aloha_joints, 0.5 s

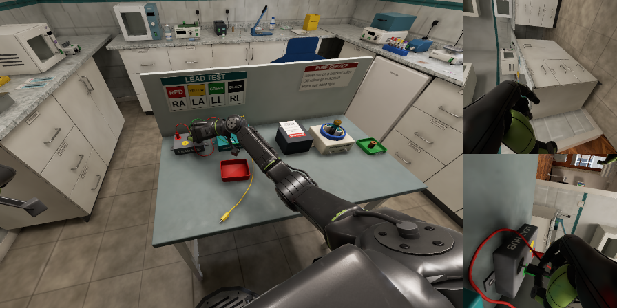R joints 43 18 -21 66 71 -50 -115, 702 -150 72, 85 6 -52, -6 100 2, 2, tips 17 34 107, 18 57 107, 7 45 63, -10 43 56, -22 42 51. L joints 79 65 -76 119 -146 87 -159, 516 375 202, 18 68 -71, -97 25 0, 47, tips 15 -4 123, 15 -89 124, 6 -43 74, -10 -40 66, -22 -39 59. Torso joints 446. Base. Camera 97 -33 557, 63 -30 -71, -42 -91 0
[1.385, 1.136, -1.321, 2.074, -2.553, 1.511, -2.771, 0.49, 0.015, -0.004, 0.123, 0.015, -0.089, 0.124, 0.006, -0.043, 0.074, -0.010, -0.040, 0.066, -0.022, -0.039, 0.059, 0.754, 0.316, -0.358, 1.149, 1.232, -0.875, -2.009, 0.02, 0.017, 0.034, 0.107, 0.018, 0.057, 0.107, 0.007, 0.045, 0.063, -0.010, 0.043, 0.056, -0.022, 0.042, 0.051, 0.446, 0.000, 0.000, 0.000]

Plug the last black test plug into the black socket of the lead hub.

[1.385, 1.135, -1.321, 2.072, -2.553, 1.511, -2.771, 0.49, 0.015, -0.004, 0.123, 0.015, -0.089, 0.124, 0.006, -0.043, 0.074, -0.010, -0.040, 0.066, -0.021, -0.039, 0.059, 0.741, 0.319, -0.358, 1.159, 1.232, -0.874, -2.009, 0.00, 0.018, 0.041, 0.103, 0.019, 0.051, 0.105, 0.007, 0.045, 0.063, -0.010, 0.042, 0.056, -0.022, 0.041, 0.052, 0.446, 0.000, 0.000, 0.000]
